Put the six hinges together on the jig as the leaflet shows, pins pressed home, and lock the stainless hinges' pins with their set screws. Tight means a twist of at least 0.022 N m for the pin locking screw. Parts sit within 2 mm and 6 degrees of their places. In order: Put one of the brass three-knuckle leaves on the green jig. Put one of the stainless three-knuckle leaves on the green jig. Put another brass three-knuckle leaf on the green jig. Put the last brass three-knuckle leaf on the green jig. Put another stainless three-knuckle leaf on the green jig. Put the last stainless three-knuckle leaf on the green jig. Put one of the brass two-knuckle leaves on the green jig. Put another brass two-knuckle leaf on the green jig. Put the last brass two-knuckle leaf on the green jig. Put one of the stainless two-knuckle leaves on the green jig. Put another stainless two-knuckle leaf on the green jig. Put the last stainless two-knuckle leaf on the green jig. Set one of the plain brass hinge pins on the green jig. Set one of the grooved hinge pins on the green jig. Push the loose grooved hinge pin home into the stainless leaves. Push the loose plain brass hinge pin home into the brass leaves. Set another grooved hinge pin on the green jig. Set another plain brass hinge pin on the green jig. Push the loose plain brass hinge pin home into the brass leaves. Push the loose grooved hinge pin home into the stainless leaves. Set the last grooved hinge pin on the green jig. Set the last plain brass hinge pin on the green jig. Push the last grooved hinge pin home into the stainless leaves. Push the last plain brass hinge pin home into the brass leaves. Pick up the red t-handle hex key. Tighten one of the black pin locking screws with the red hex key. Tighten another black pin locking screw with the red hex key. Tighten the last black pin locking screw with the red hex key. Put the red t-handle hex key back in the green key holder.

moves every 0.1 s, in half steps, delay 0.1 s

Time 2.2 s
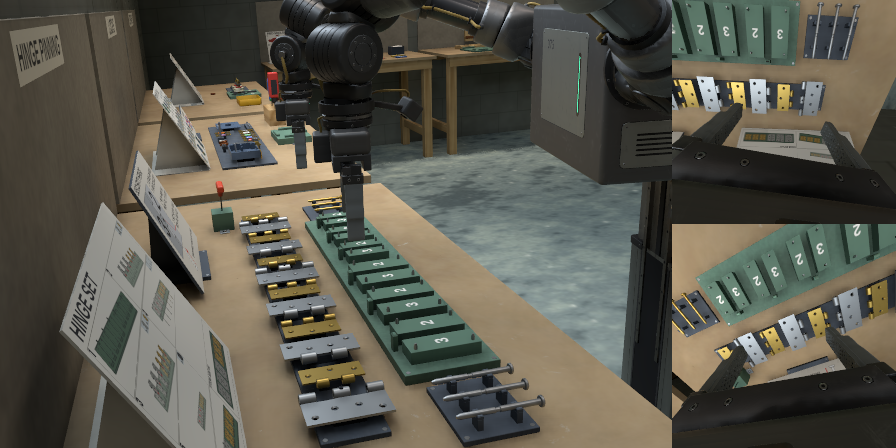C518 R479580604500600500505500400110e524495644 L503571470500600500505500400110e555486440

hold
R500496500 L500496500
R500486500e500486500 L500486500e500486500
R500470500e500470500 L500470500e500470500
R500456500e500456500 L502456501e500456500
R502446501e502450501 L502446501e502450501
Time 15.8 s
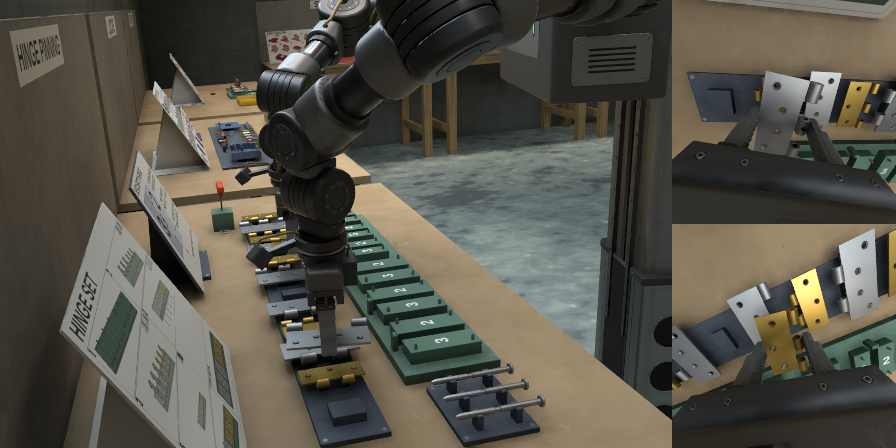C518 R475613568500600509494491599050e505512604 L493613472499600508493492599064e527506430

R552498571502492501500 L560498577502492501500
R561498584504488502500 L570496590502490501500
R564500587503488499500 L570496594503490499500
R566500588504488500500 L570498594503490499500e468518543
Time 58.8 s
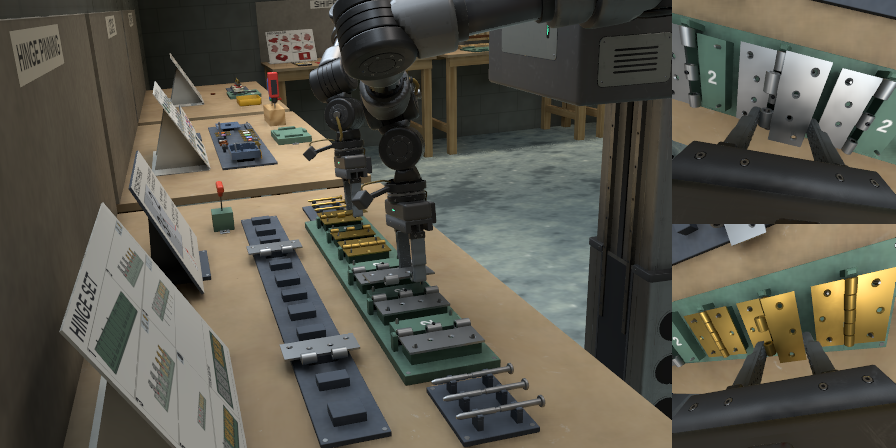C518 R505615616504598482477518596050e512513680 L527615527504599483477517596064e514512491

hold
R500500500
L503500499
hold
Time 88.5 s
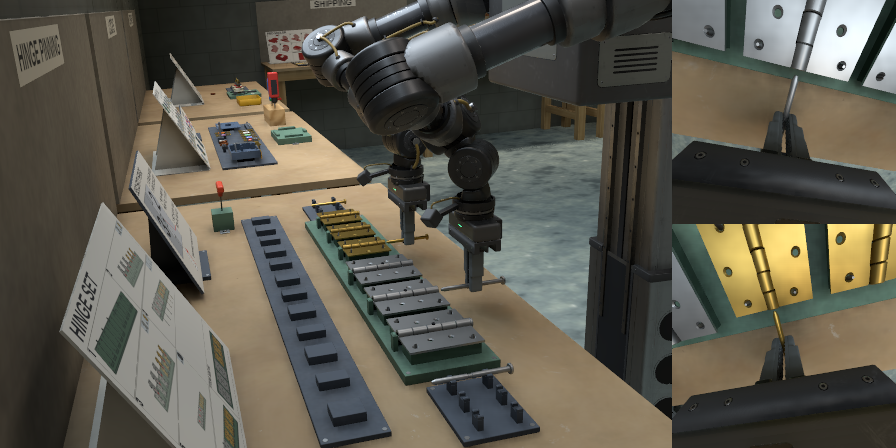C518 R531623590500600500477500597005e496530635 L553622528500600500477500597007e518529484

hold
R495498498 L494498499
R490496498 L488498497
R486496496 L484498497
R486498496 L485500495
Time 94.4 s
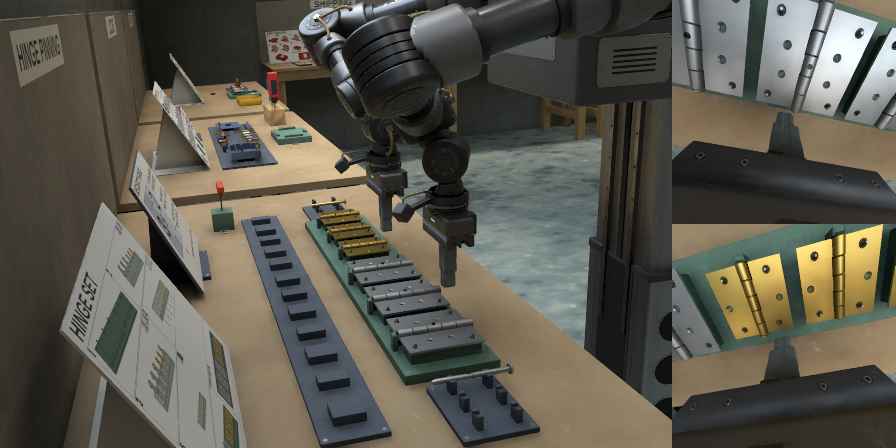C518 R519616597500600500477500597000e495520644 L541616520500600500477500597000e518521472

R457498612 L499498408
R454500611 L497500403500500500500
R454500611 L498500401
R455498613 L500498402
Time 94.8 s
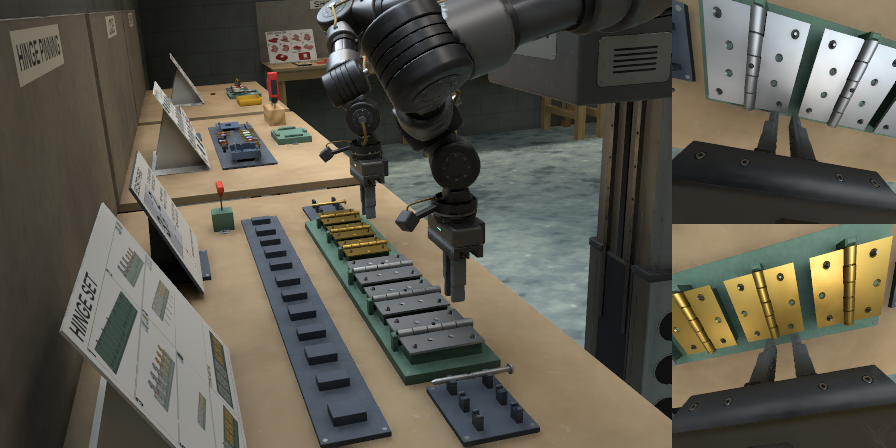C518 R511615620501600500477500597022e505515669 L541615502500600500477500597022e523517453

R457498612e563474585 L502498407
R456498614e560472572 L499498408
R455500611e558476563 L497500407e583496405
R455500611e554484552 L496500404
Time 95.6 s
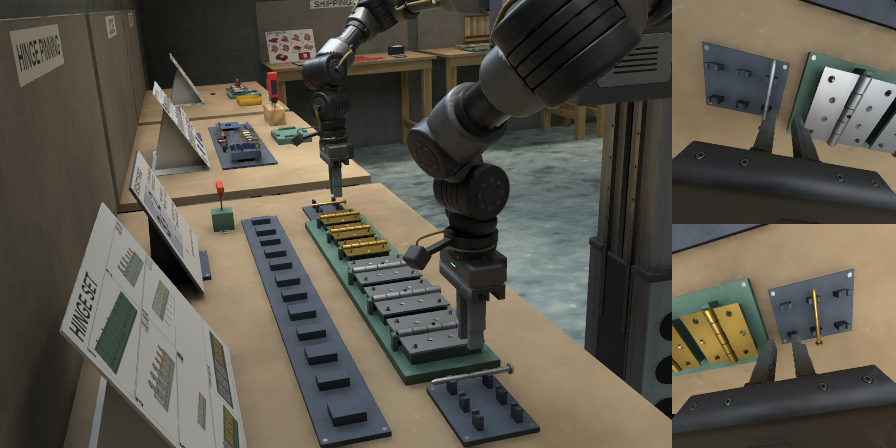C518 R493615664501600500477500597022e527507696 L541615465500600500477500597022e553511417

R478512556 L498514471
R489520526 L499516488
R495516507 L499512497
hold
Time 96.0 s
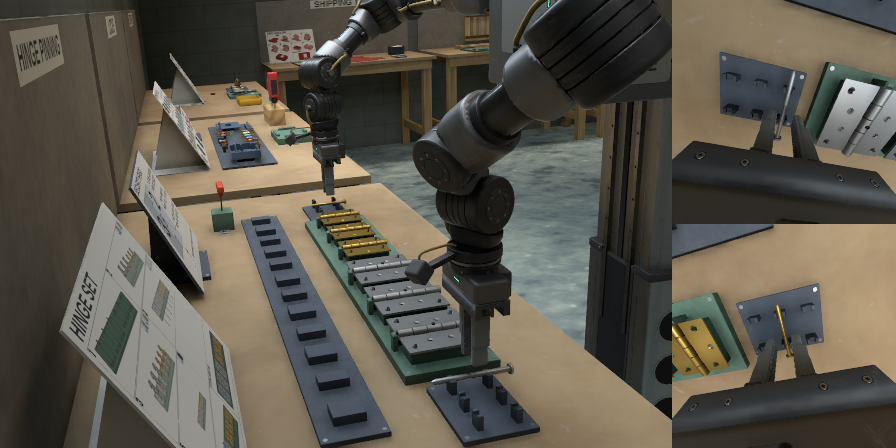C518 R489617674500600500476500597022e529507698 L541617459500600500477500597022e559512412

hold
R503500499 L502500501
hold
hold
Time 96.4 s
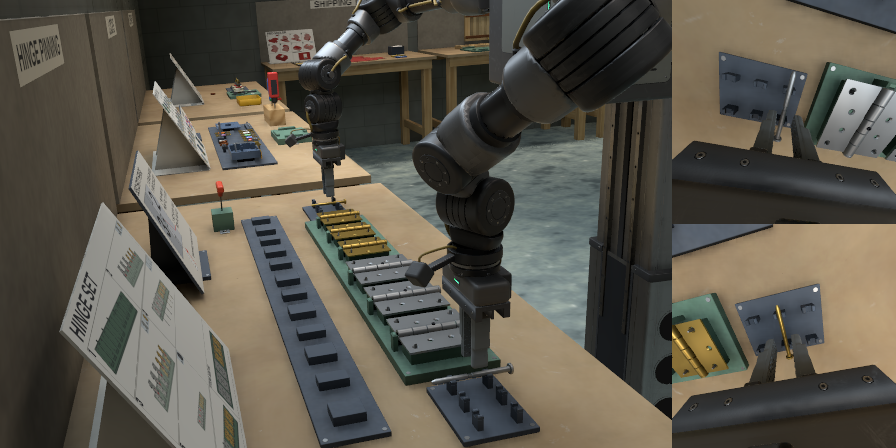C518 R489618674500600500477500597022e529508697 L541618459500600500477500597022e559512413

hold
R500514500 L500516500
R502530501 L500530500
R502538501 L500538500
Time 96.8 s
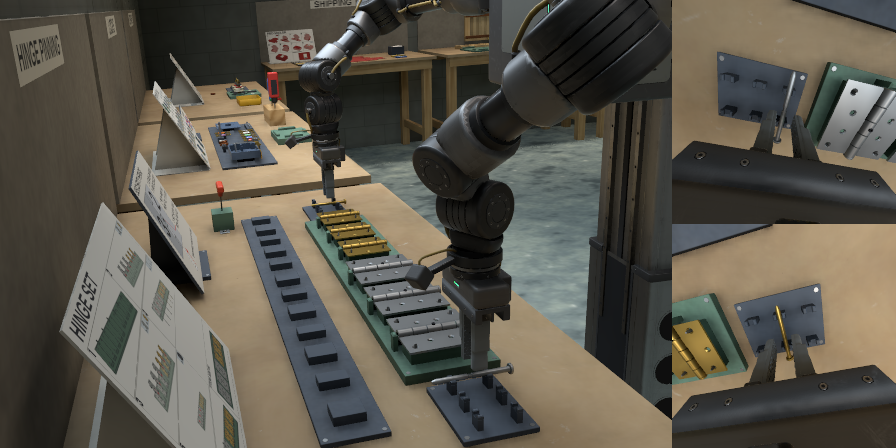C518 R489620674500600500477500597022e529508697 L541620459500600500477500597022e559513413

R501534498 L500534500
R498520499 L500522500
R500508500
hold
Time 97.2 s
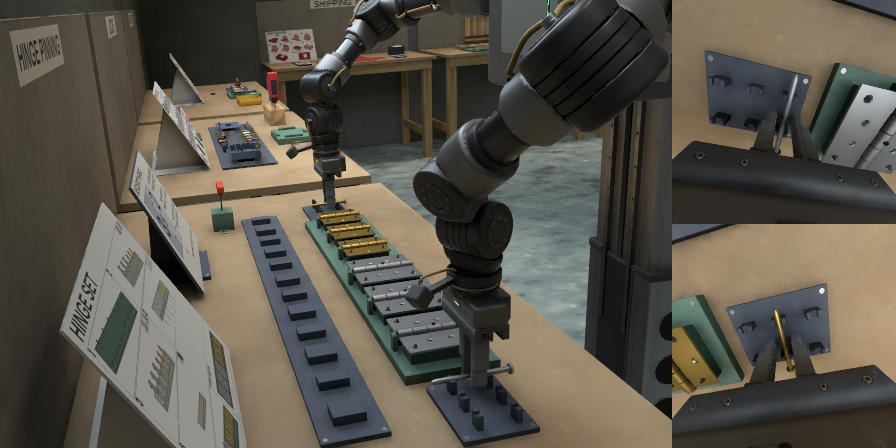C518 R489625674500600500477500597022e527512695 L541625459500600500477500597022e559517414

hold
R500500500499500502478 L500498500500500500478
R500500500
L500500500
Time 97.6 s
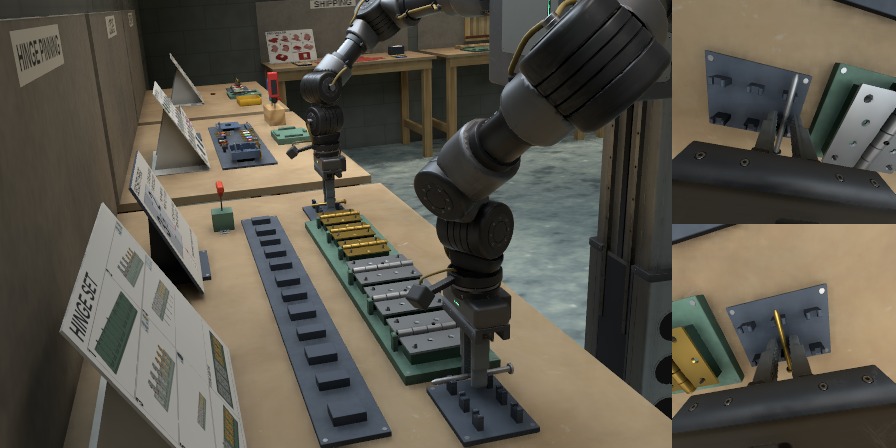C518 R489625674500600500477500597009e527512695 L541625459500600500477500597012e559517414

hold
hold
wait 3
R500488500 L500480500
R503474497 L501460507
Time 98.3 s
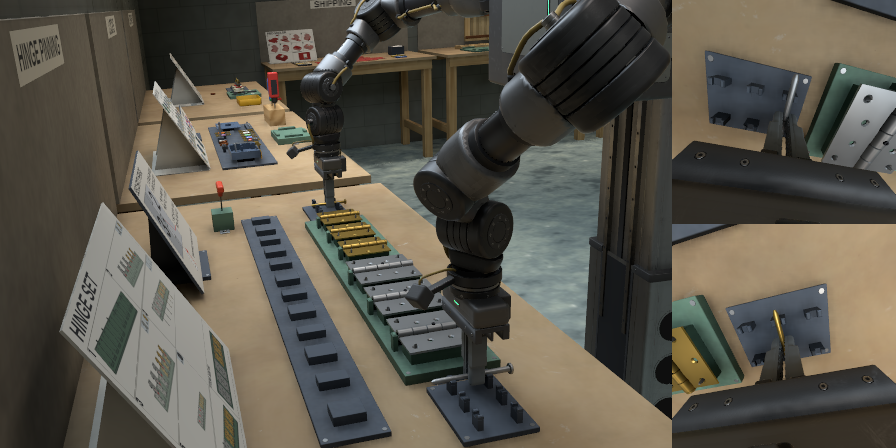C518 R489625674500600500477500597005e527512696 L541625459500600500477500597006e559517414

R508456486 L502450540
R519448471 L506458577e437486538
R531462448 L505474607e408506569
R542484433 L505490618e398518588
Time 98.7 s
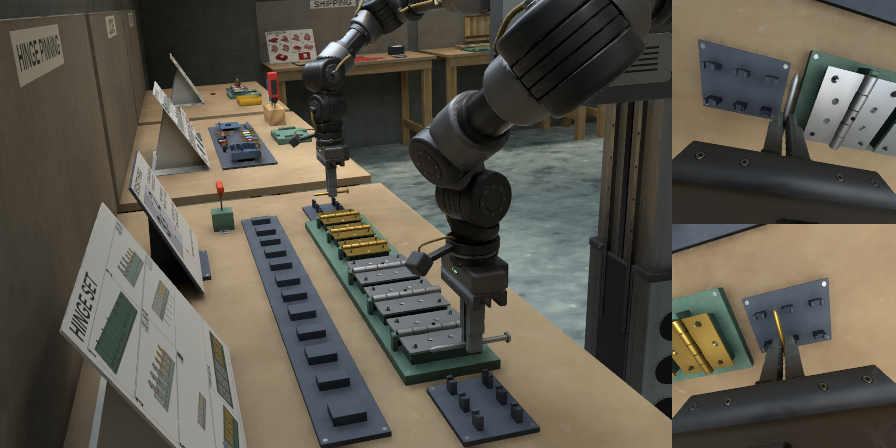C518 R492616670499600500477500597005e530508698 L541616469499600500477500597006e554514416

R547498422e481502487 L506500625e398528608
R548500421e476504481 L505500622e404526619
R550500421 L508500621e413526628
R554500421 L510500622e423524636
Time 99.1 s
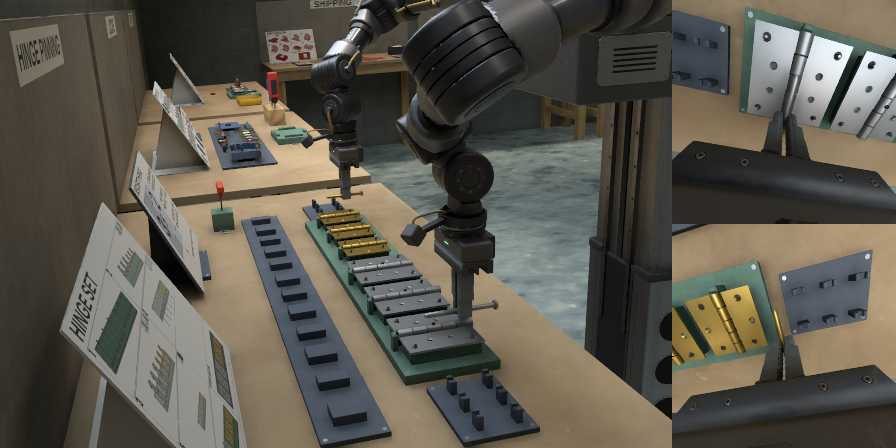C518 R501616655499600500477500597005e528508697 L542616493500600500477500597006e534518437

R552500422 L509500624e434520641
R550500421 L506498625e446516642
R550500421 L507500623e460514642
R551500420 L507500623e470508642
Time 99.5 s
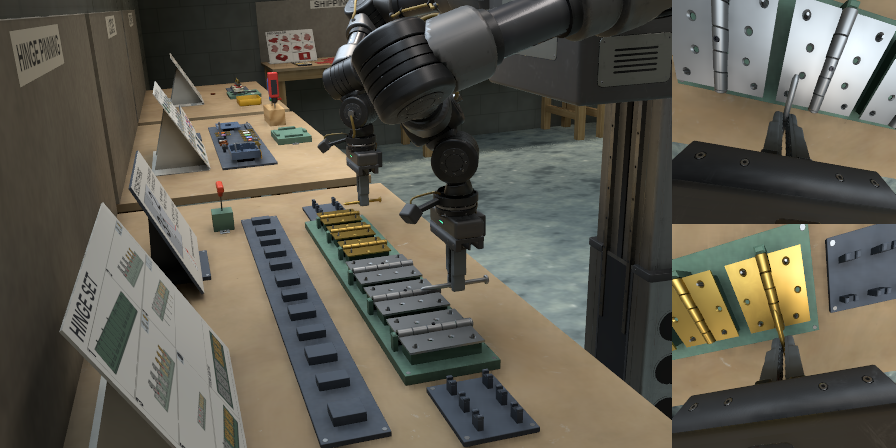C518 R511616640499600500477500597005e521511691 L544616518500600500477500597006e520522464

R551500420 L507500623e476488644
R552500422 L507498623e486484640
R546502431 L508498621e498492628
R537506440 L508500617
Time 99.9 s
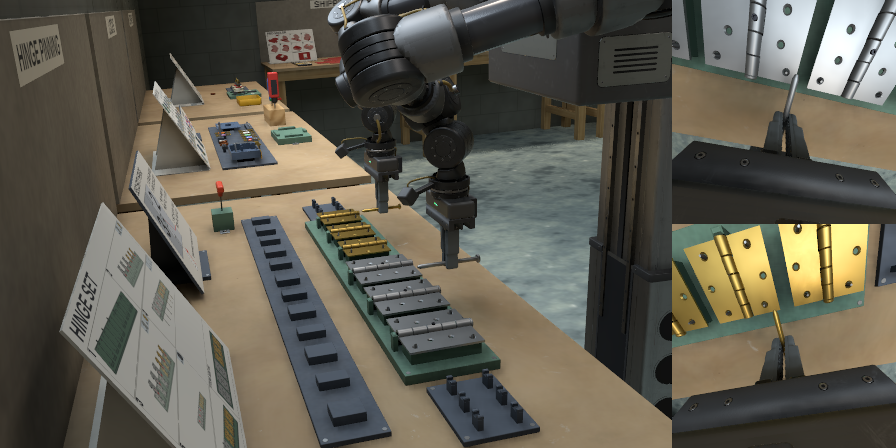C518 R521616624499600500477500597005e511515678 L545616543500600500477500597006e515522493

R525516458 L505510592
R514524478 L503520563
R506528492 L502528531e513534519
R502524496 L501530512
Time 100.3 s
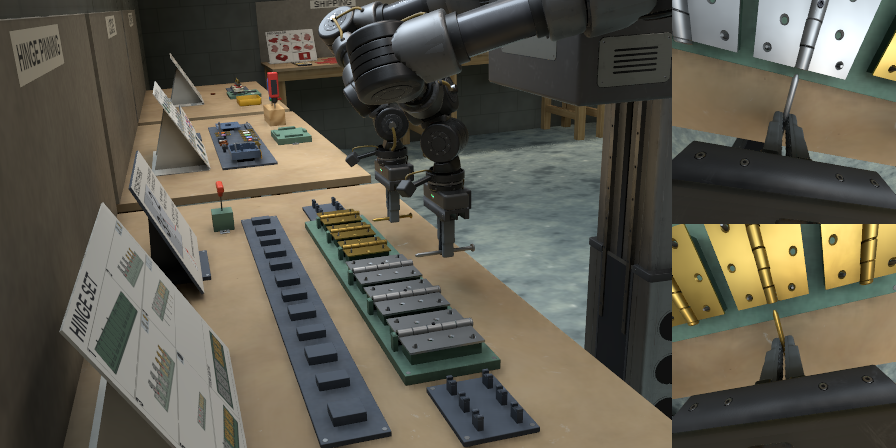C518 R526620617500600500477500597005e505521668 L546619559500600500477500597006e518524511

R500514500 L500520500
R500504500
R500500500 L501502498
hold
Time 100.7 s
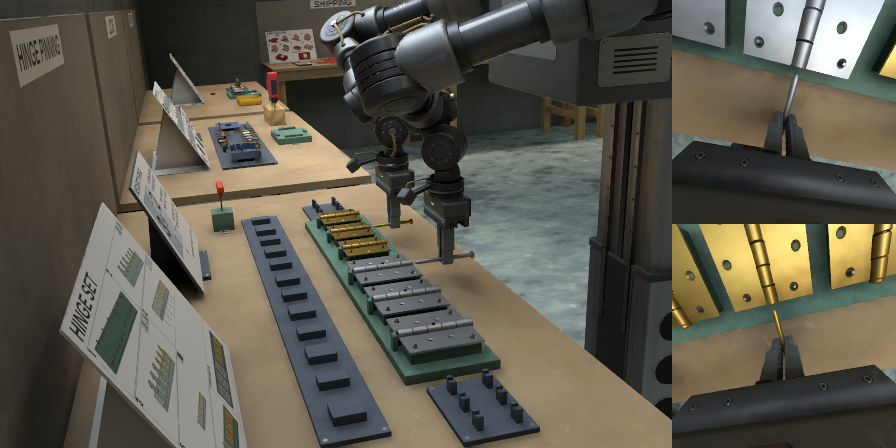C518 R526622617500600500477500597005e506523668 L546622560500600500477500597006e519528512

hold
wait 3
R501498498
hold
hold
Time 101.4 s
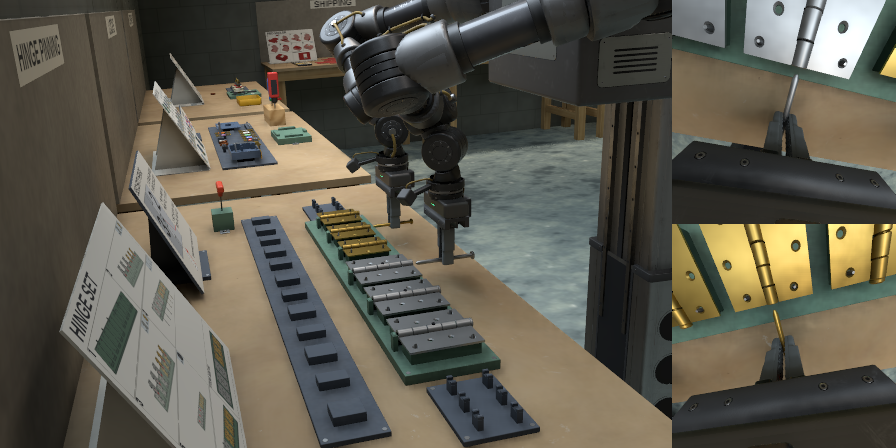C518 R526622617500600500477500597005e506523668 L546622560500600500477500597006e519528512

hold
R495500498 L496498498
R491500496 L492498499
R487500494 L487498499
R486500496 L486498496
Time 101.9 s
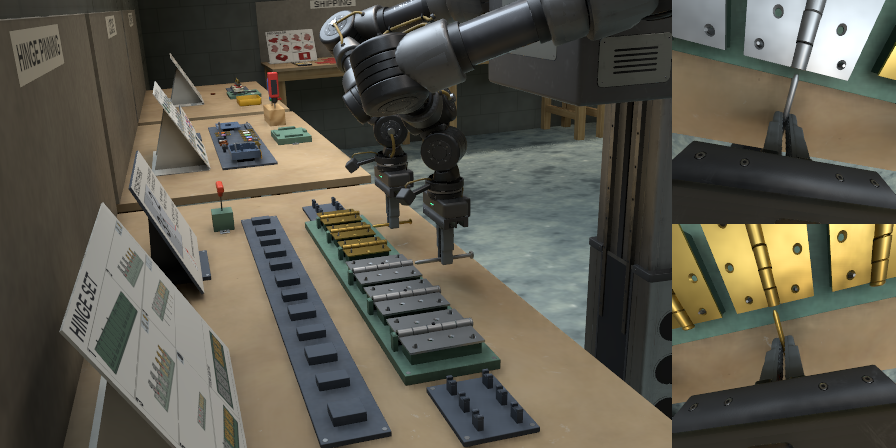C518 R525622616500600500477500597005e506523667 L545622560500600500477500597006e519528511

R486500496 L486500496
R488498497 L488500497
R493498497
hold
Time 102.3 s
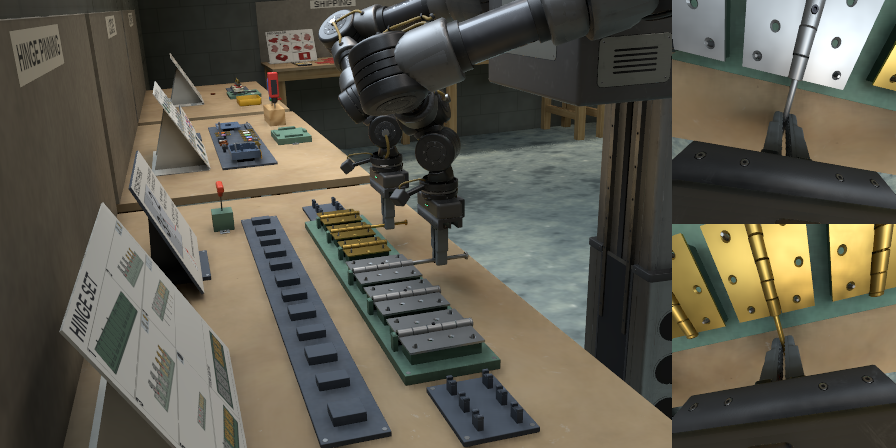C518 R522622616500600500477500597005e505523667 L543622559500600500477500597006e519528510

hold
R495500498 L489500495
R487500494 L477498492
R479498493 L467498490
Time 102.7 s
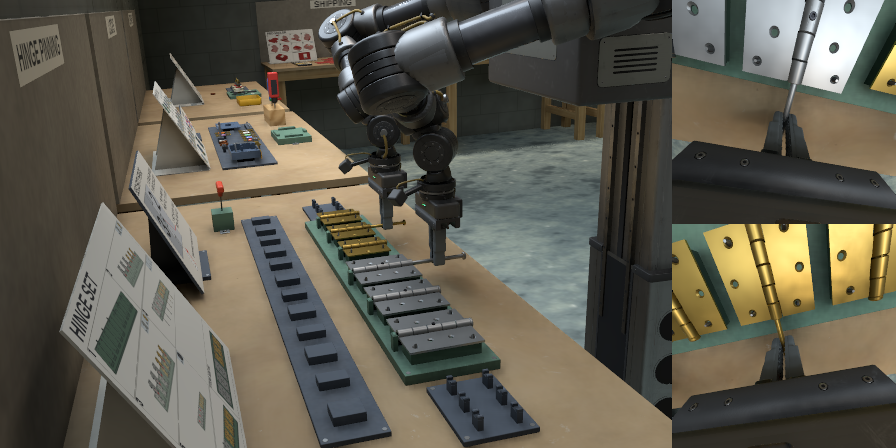C518 R521622616500600500477500597005e505522667 L541622559500600500477500597006e519527509

R475498493 L463500490
R475498493 L466500492
R481500494 L473500492
L485498495
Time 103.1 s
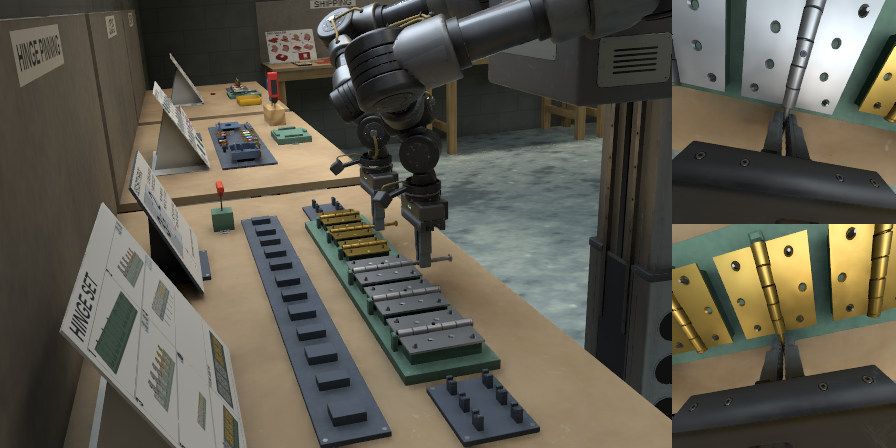C518 R517622614500600500477500597005e505522666 L535622557500600500477500597006e518526506

R496498498500500500517 L495498498500498500515
hold
L500500500
hold
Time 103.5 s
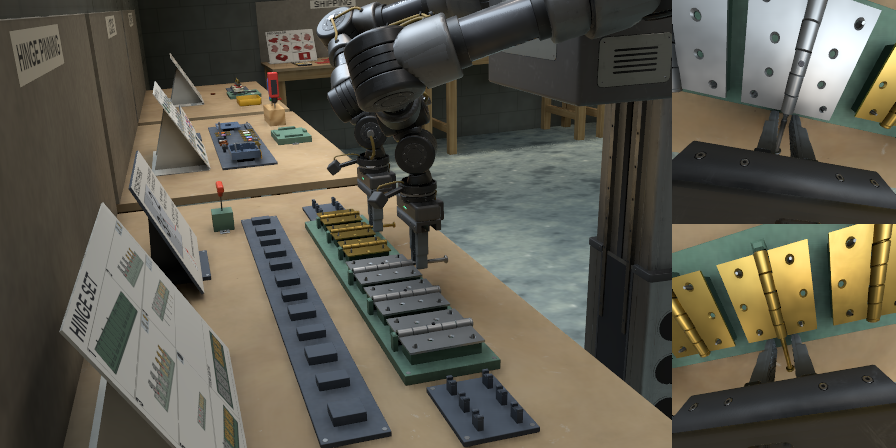C518 R516622614500600500477500597022e504521666 L533622557500600500476500597021e517525505

hold
hold
R504500500 L502500501
R514500502 L518500504
R530500507 L538500508
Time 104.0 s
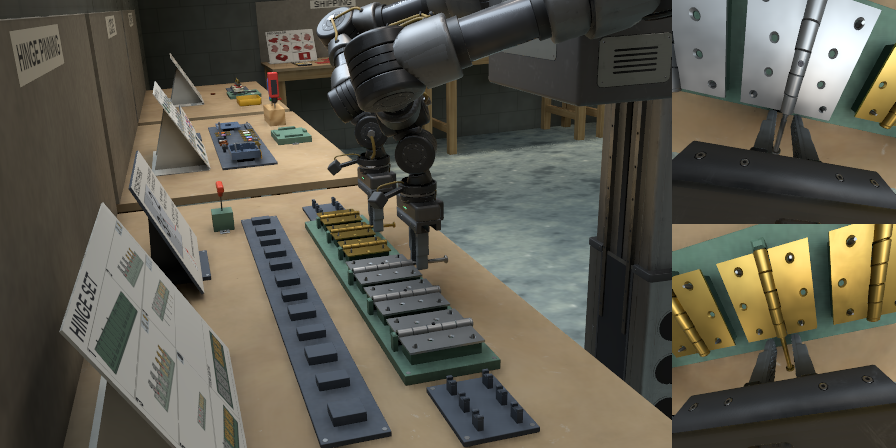C518 R516622614500600500477500597022e504521666 L533622557500600500476500597021e517525505

R549500513e507508505 L560500513
R562500514e507512505 L571500518
R558500512e507514503 L567500516
R543500510 L552500512
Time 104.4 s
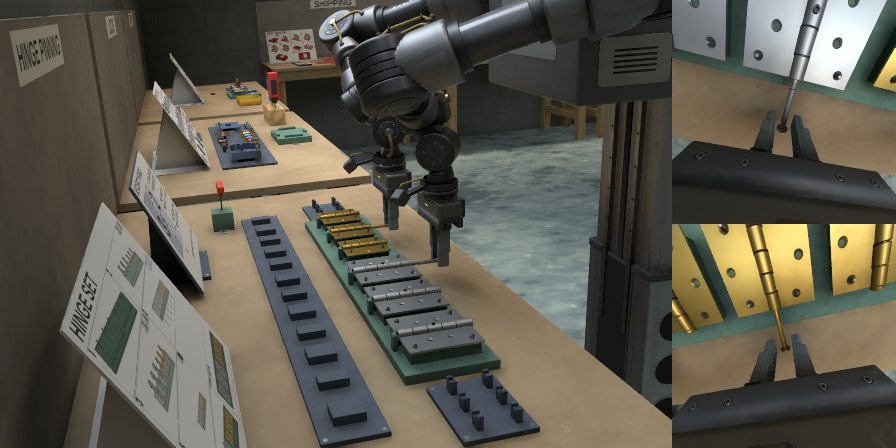C518 R526622616500600500477500597022e505523667 L545622560500600500476500597021e519528510

R522500505 L528500506
L510500502
R503500499
hold
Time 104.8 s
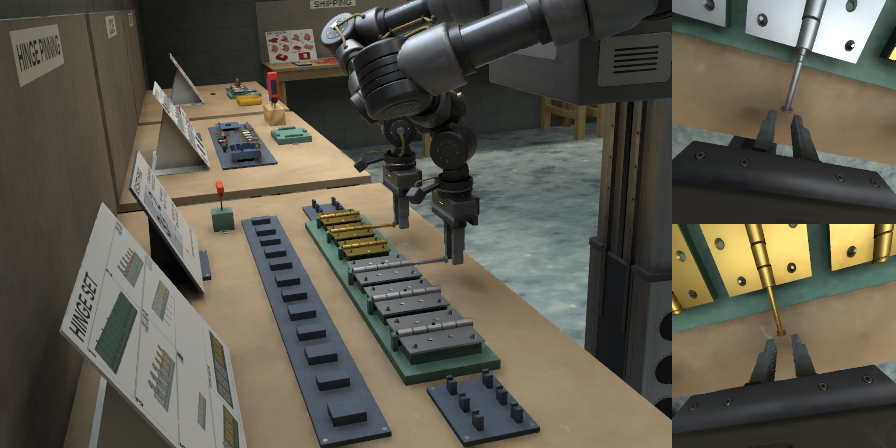C518 R530622617500600500477500597022e506525668 L550622561500600500476500597021e520530514

hold
R500500500500500500478 L500500500500500500478
hold
hold
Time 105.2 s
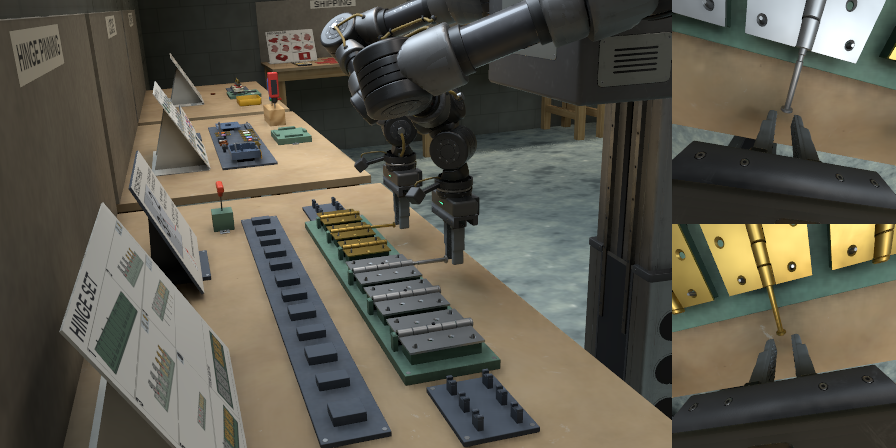C518 R530622617500600500477500597022e506525668 L550622561500600500476500597016e520530514

hold
hold
hold
hold
hold
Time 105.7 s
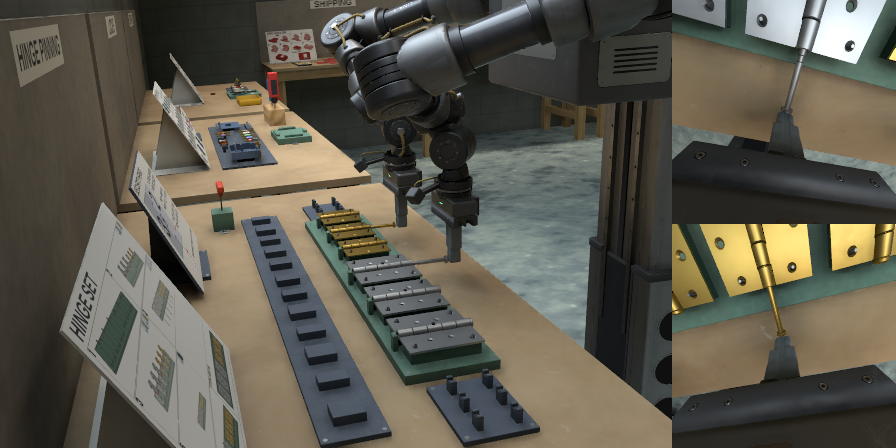C518 R530622617500600500477500597000e506525668 L550622561500600500476500597000e520530514

R493500497 L491500496
R483500495 L479500493
R468500493 L463500490
R457500490 L451500487
R447498487 L441500485
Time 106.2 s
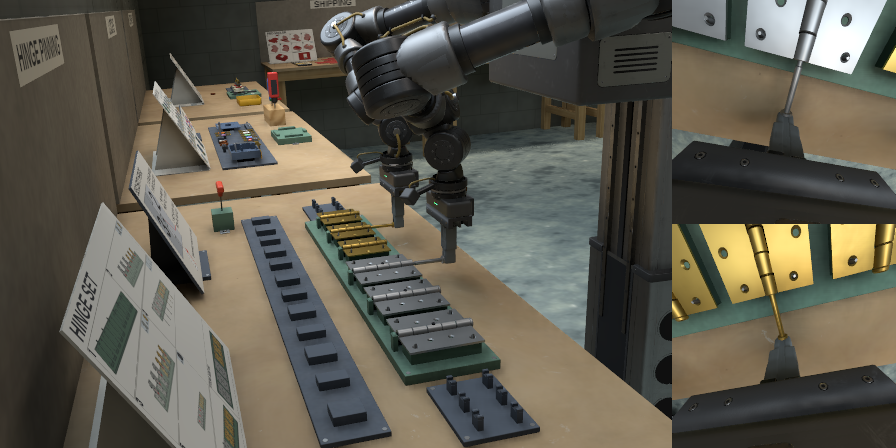C518 R528622617501600500477500597000e506524667 L547622560500600500476500597000e520529512

R441500485 L427500481
R439502484 L435502484
R449502486 L446502485
R459500489 L455502489
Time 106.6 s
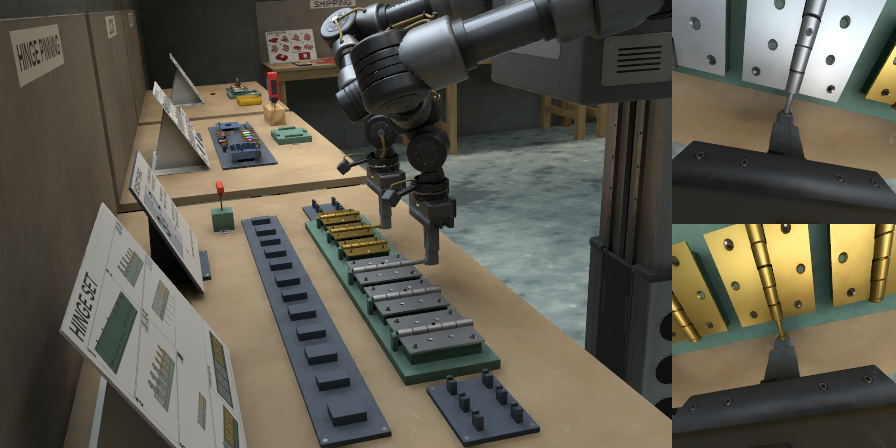C518 R520622615501600500477500597000e505522666 L538622558501600500476500597000e518527506

R466500492 L465502491
L476502494
L485502495
hold
